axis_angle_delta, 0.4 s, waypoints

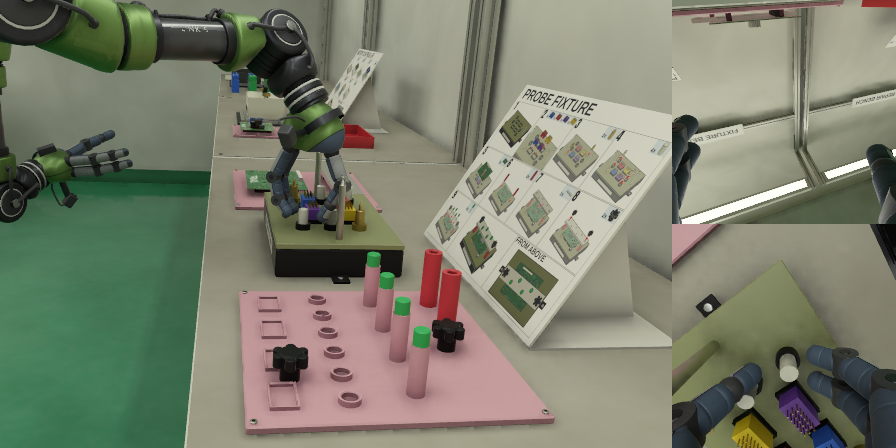R 475 -37 73, -3 1 -100, -86 50 3, 35, tips 0 -26 146, 12 26 146, -12 25 147. L 148 365 79, 91 27 31, -32 94 13, 126, tips 0 75 145, 12 -74 147, -12 -74 147. Base. Camera 355 -961 325, 17 94 -28, 99 -16 6

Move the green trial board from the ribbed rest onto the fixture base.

right position: -0.2 0.4 1.9; rotation: -0.08 0.09 0.99 0.5; thumb: 0.0 0.0 0.0; index: 0.0 0.0 0.0; middle: 0.0 0.0 0.0
left position: 0.0 0.0 0.0; thumb: 0.0 0.0 0.0; index: 0.0 0.0 0.0; middle: 0.0 0.0 0.0
base: 0.0 0.0 0.0
